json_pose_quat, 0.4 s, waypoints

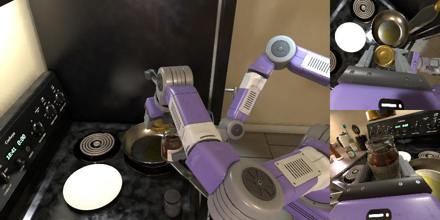R 409 331 167, 34 94 -9, 94 -34 0, 69. L 436 359 277, 48 -15 -87, -30 -95 0, 58. Camera -84 773 786, 62 -53 -58, -65 -76 -1
{"right": {"position": [0.409, 0.331, 0.167], "rotation": [0.388, -0.603, -0.423, -0.553], "gripper": 0.069}, "left": {"position": [0.436, 0.359, 0.277], "rotation": [0.038, 0.955, -0.150, 0.255], "gripper": 0.058}}

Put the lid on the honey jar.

{"right": {"position": [0.409, 0.331, 0.168], "rotation": [0.389, -0.603, -0.423, -0.554], "gripper": 0.059}, "left": {"position": [0.412, 0.327, 0.259], "rotation": [0.048, 0.951, -0.165, 0.256], "gripper": 0.049}}
